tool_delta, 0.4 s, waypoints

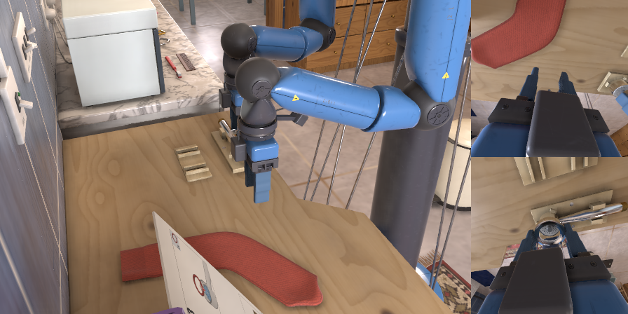R 0 551 937, 0 100 0, -28 0 96, 59. L 28 536 701, 0 100 0, -28 0 96, 43. Base. Camera 636, -1 55 83, 100 2 0

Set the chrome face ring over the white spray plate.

R499499504500500500495 B500500500
